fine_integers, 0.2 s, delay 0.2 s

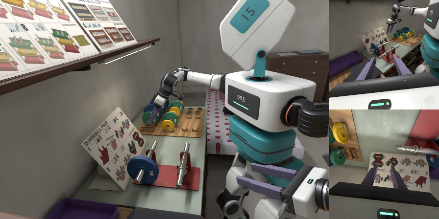R 484 -324 224, 44 -25 -86, 50 86 1, 48. L 325 285 285, 36 -88 -30, -93 -38 0, 64. Base. Camera 638 640 695, -22 -89 -40, -96 28 -10
48436,-32444,22351,6854,25277,-1754,4792,32468,28508,28483,17542,-11751,12805,6381,0,0,0

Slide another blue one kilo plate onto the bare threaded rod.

45452,-41892,22119,6975,25468,-1787,4792,32478,28507,28478,17554,-11754,12802,6381,-3,-5,-4
